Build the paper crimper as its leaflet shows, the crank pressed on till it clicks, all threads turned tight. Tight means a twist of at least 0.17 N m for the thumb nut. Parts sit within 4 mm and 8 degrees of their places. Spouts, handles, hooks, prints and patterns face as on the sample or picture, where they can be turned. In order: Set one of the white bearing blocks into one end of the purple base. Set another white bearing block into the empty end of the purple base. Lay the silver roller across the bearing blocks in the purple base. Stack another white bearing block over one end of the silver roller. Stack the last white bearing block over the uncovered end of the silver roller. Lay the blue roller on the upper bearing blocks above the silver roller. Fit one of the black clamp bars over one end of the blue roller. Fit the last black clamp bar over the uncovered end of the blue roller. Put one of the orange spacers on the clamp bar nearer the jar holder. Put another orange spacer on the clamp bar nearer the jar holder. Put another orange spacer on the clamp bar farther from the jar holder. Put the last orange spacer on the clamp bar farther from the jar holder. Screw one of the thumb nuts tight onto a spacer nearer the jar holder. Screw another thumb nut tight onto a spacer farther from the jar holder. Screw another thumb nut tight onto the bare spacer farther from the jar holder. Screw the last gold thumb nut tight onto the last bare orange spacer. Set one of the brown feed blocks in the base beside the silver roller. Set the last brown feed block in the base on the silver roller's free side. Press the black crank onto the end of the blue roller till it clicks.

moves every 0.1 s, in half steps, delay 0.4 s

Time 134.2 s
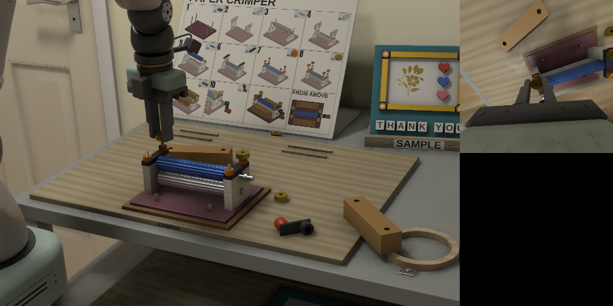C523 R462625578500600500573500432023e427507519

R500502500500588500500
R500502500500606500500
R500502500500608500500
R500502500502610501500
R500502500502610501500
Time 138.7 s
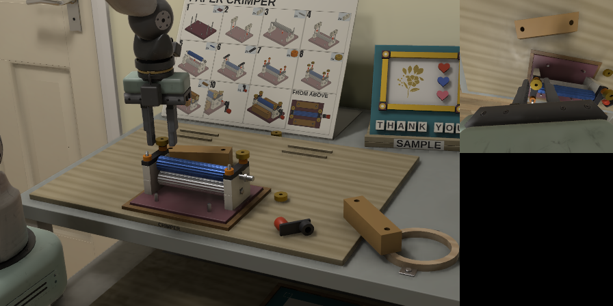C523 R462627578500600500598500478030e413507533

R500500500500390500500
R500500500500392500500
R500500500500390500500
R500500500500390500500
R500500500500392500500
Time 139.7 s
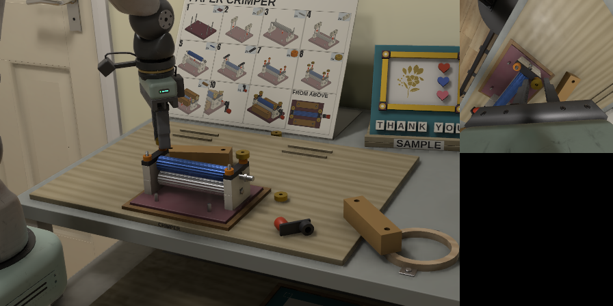C523 R462627578500600500461500592030e418507528

R500500500498390499500
R500500500499390497500
R500500500500390500500
R500500500500390500500e517502486
R500500500500390500500
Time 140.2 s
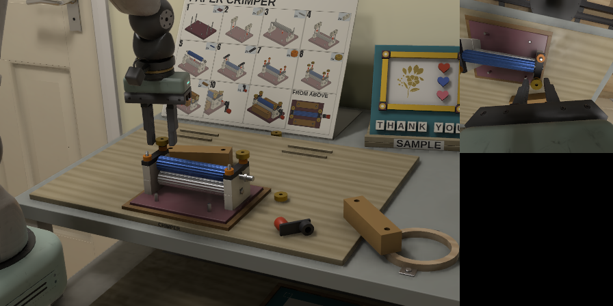C523 R462627578500600500401500512030e420507526

R501498498500392500500
R500500500500390500500
R500500500500390500500
R500500500501392498500
R499500502501392498500
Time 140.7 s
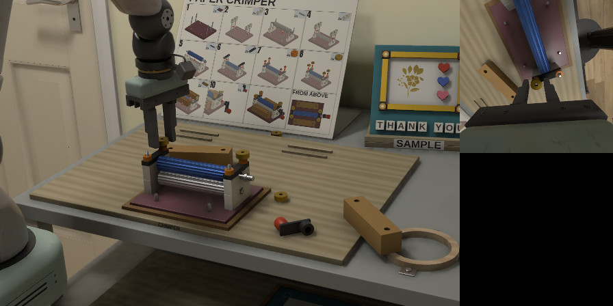C523 R462627578500600500440500420030e424507524

R500500500500390500500
R500500500500390500500
R500500500500416500500
R500500500500460500500
hold
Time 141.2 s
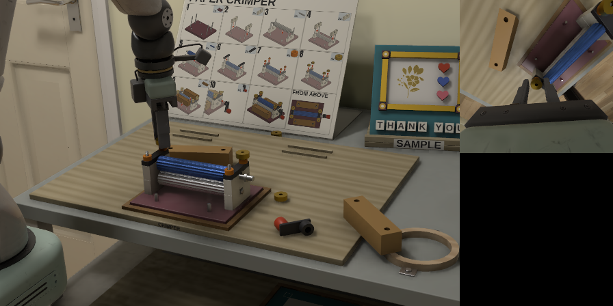C523 R462627578500600500529500404030e426507521

hold
R500500500500502500488
hold
hold
hold
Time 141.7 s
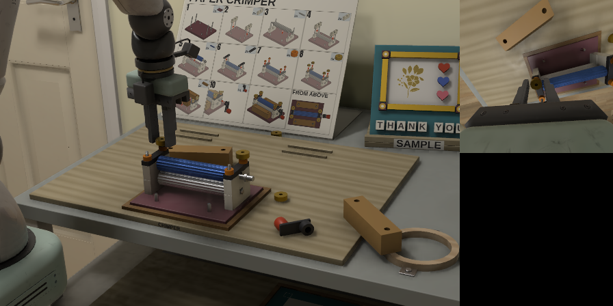C523 R462627578500600500578500438030e429508519

R500500500500508500500
R500500500500546500494
R500500500500588500500
R500500500500606500500
R500500500500608500500
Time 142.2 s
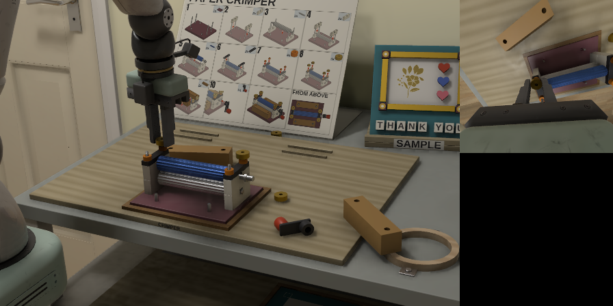C523 R462627578500600500577500436023e429508519

R500500500502610501500
R500500500502610501500
R500500500502610501500
R500500500502610501500
R500500500502610501500
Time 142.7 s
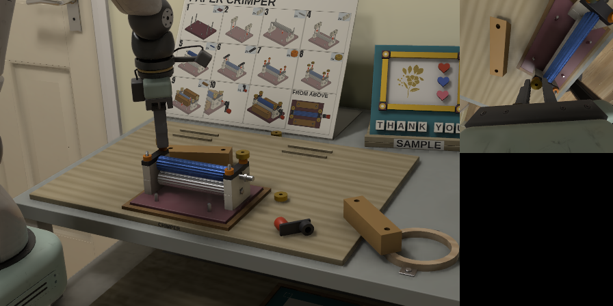C523 R462627578500600500502500400023e426507522

R500500500500608500500
R500500500500608500500
R500500500500610500500
R500500500500610500500
R502500501502610501500
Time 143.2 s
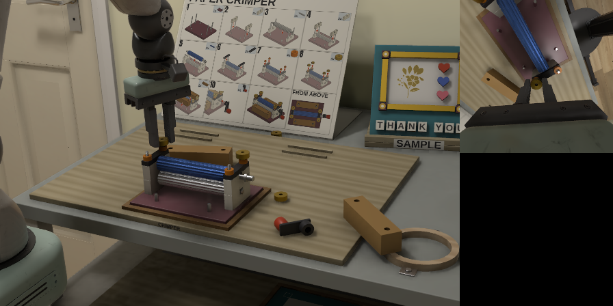C523 R462627578500600500414500448023e423507524

R502500501502608501500
R502500501502610501500
R502500501502610501500
R502500501502610501500
R502500501502610501500
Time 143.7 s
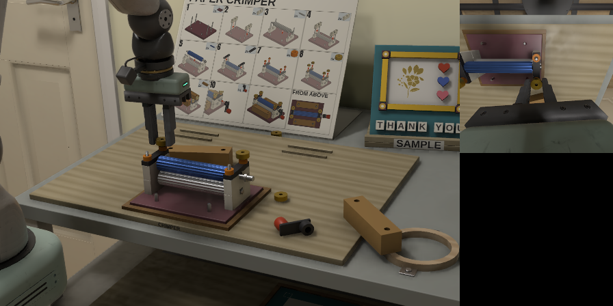C523 R462627578500600500412500548023e420507526

R502500501502610501500
R502500501502608501500
R502500501502608501500
R502500501502610501500
R502500501502610501500
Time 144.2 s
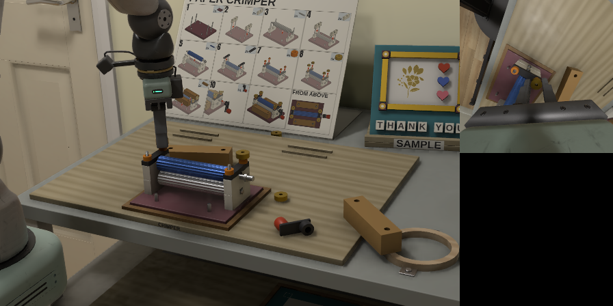C523 R462627578500600500487500599023e418507529

R500500500500610500500
R500500500500610500500
R500500500500608500500
R500500500500608500500
R500500500500610500500
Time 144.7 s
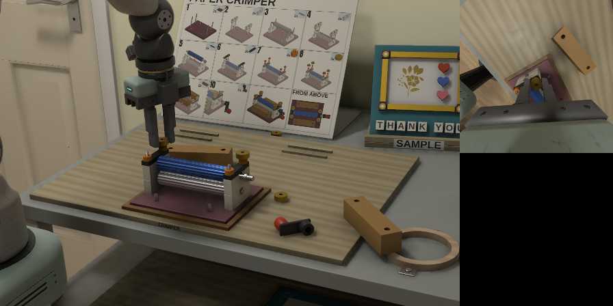C523 R462627578500600500579500561023e415507531

R500500500500602500500
R500500500500562500500
R500500500500522500500
hold
hold
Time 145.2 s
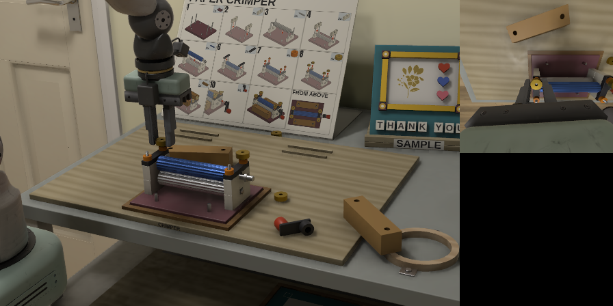C523 R462627578500600500588500453023e412507533

R500500500500500500510
R500500500500500500507
hold
hold
R500500500500492500500
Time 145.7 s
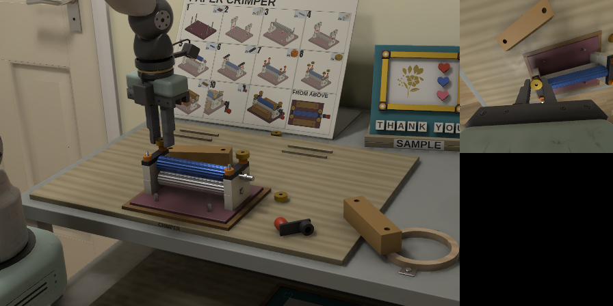C523 R462627578500600500578500437023e412507534

R500500500500452500500
R500500500500412500500
R501500498500396500500
R500500500500392500500
R500500500500390500500
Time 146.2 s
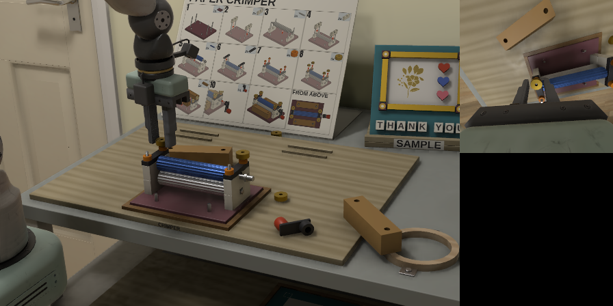C523 R462627578500600500579500439030e412507534

R500500500500390500500
R500500500500390500500
R500500500500392500500
R500500500500390500500
R500500500500390500500
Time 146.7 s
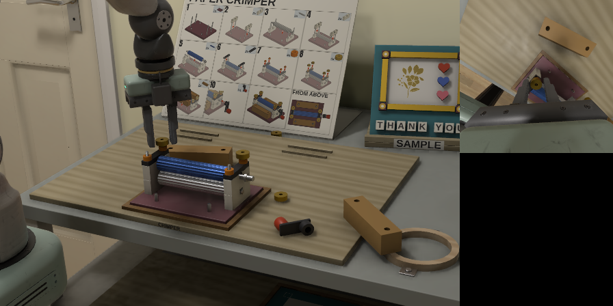C523 R462627578500600500592500539030e414507532

R500500500500392500500
R500500500500392500500
R500500500500390500500
R500500500500390500500
R500500500501392498500e514500487
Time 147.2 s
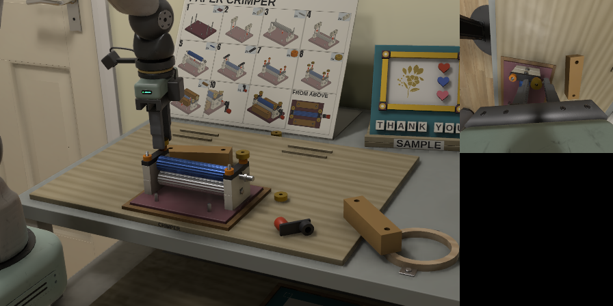C523 R462627578500600500512500599030e417507530

R500500500501392498500
R501500498500390500500
R500500500500390500500
R500500500500390500500
R500500500498390499500
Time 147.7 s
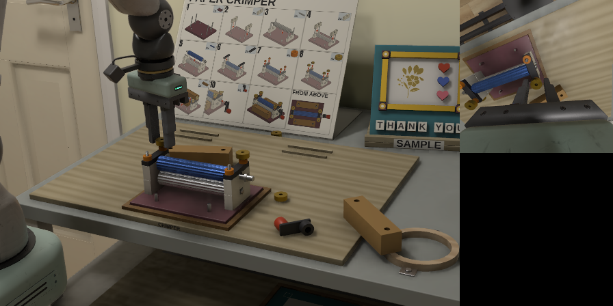C523 R462627578500600500421500561030e420507527

R500500500500392500500
R500500500500392500500
R500500500501390498500
R500500500501390498500
R500500500500390500500
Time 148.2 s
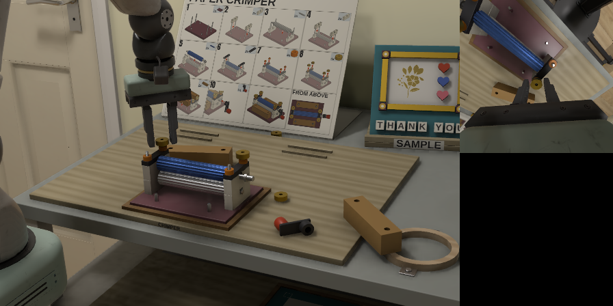C523 R462627578500600500404500471030e422507525

R500500500500392500500
R500500500500392500500
R500500500500392500500
R502500501500390500500
R500500500501398498500
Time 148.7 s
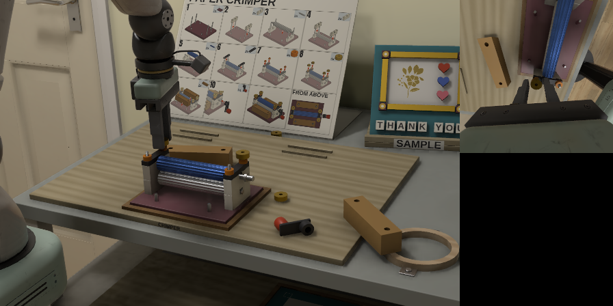C523 R462627578500600500477500403030e425507523

R500500500501438498500
R500500500500478500500
hold
hold
R500500500500502500488
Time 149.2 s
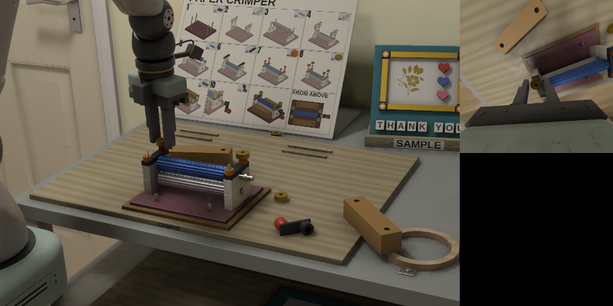C523 R462627578500600500574500433030e428508520

hold
hold
hold
R500500500500508500494
R500500500500544500500
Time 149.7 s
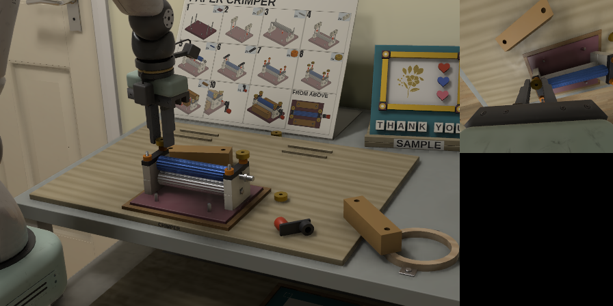C523 R462627578500600500577500436023e429508520

R500500500500582500500
R500500500500600500500
R500500500500602500500
R500500500500602500500
R500500500500602500500
R500500500502604501500
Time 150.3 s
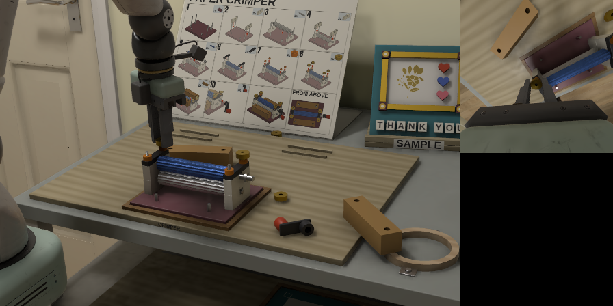C523 R462627578500600500552500415023e427507521

R500500500502604501500
R500500500502602501500
R500500500500602500500
R500500500500604500500
R500500500500604500500
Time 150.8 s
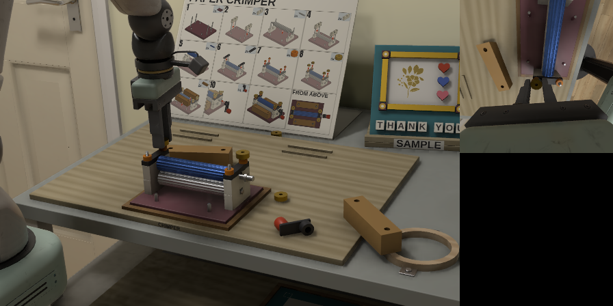C523 R462627578500600500459500409023e424507523

R500500500502602501500
R500500500502602501500
R502500501500602500500
R502500501499602502500
R502500501501602503500
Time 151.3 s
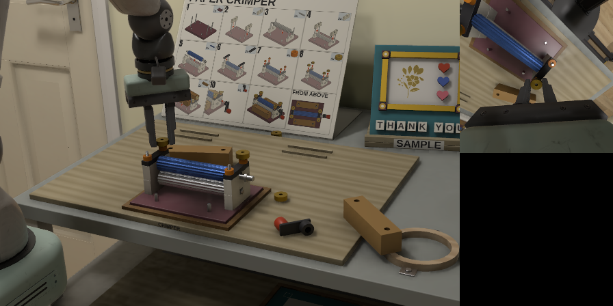C523 R462627578500600500401500484023e421507526

R502500501502604501500
R502500501500604500500
R502500501500602500500
R502500501502602501500
R502500501502604501500
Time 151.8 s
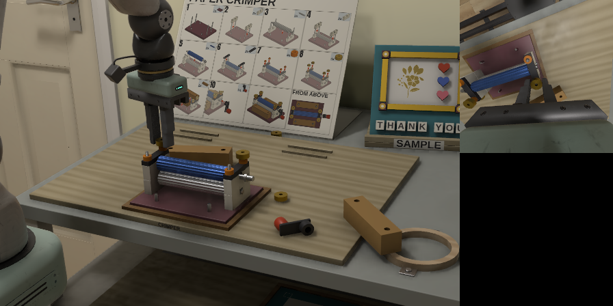C523 R462627578500600500432500573023e419507528

R502500501500602500500
R502500501500602500500
R502500501500602500500
R503500499500604500500
R501500498500604500500
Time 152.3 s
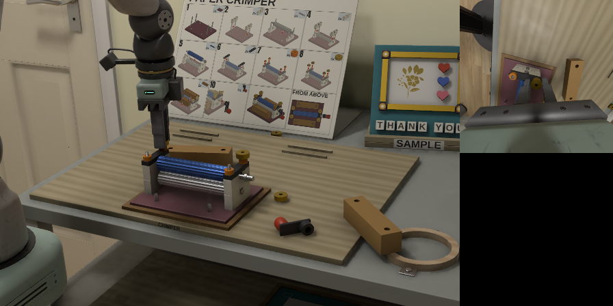C523 R462627578500600500513500599023e417507530

R500500500500604500500
R499500502500604500500e496500503
R501500503500604500500
R502500501500606500500
R500500500500600500500
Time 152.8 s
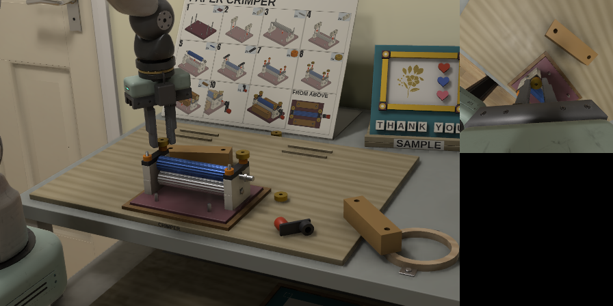C523 R462628577500600500594500535023e414507532

R500500500500562500500
R500500500500522500500
hold
hold
R500500500500500500510
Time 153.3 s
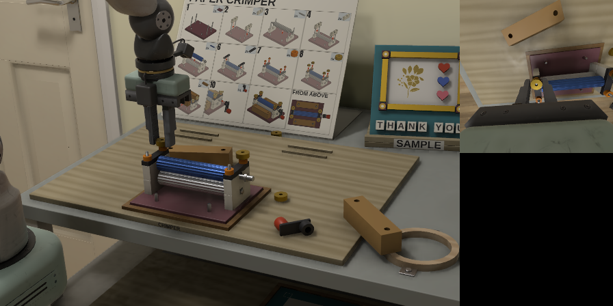C523 R462627578500600500583500444024e413507534

R500500500500500500508
hold
hold
hold
hold
